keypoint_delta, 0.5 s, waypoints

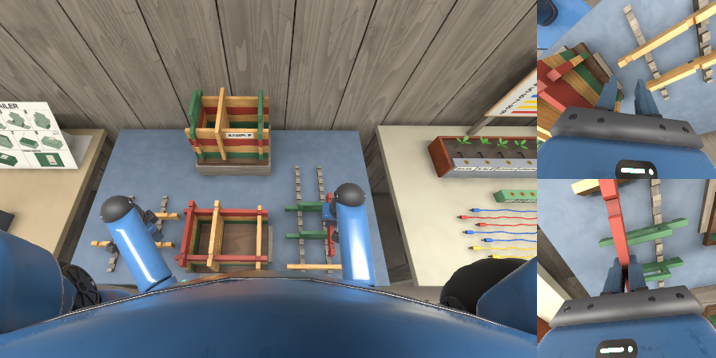R 216 815 262, 1 100 0, -100 1 8, 14. L -380 806 221, 0 100 0, -75 0 67, 33. Base. Head 0 62. Camera 967, 0 88 47, 100 0 0

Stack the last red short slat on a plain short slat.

R363464480485500500512499496 L411554496523499519472500479 B500500500
